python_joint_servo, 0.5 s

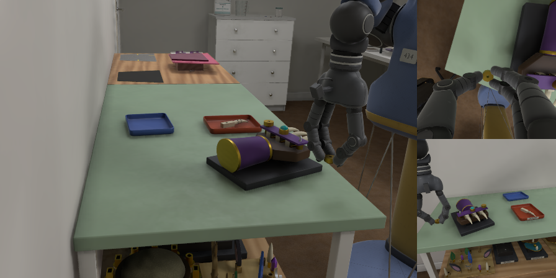R joints 128 -4 -124 94 -51 36 -83, 722 192 905, 0 0 -100, 2 -100 0, 14, tips 0 -19 177, 15 18 178, -15 17 178. Torso joints 513. Camera 1366 749 1225, -49 -80 -34, -86 51 3
arm.servo_j([2.236, -0.068, -2.173, 1.632, -0.886, 0.621, -1.443])
arm.gripper.move(0.014)
arm.move_thumb(0.000, -0.019, 0.177)
arm.move_index(0.015, 0.018, 0.178)
arm.move_middle(-0.015, 0.017, 0.178)
torso.move(0.513)

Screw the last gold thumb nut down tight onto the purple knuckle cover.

arm.servo_j([2.386, 0.003, -2.276, 1.737, -0.760, 0.704, -2.162])
arm.gripper.move(0.000)
arm.move_thumb(0.000, -0.010, 0.174)
arm.move_index(0.015, 0.012, 0.176)
arm.move_middle(-0.015, 0.009, 0.175)
